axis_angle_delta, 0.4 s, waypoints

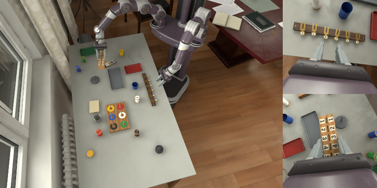R 595 -384 144, 47 36 -81, 61 -79 0, 49. L 490 113 73, 43 -38 -82, -66 -75 0, 41. Base. Camera 1318 541 1373, -43 -31 -85, -58 81 0

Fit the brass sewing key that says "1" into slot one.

right position: 0.0 0.0 0.0; gripper: 3.9
left position: 8.0 2.0 -2.1; rotation: 0.02 0.12 0.99 4.2; gripper: 3.7
base: 0.0 0.0 0.0
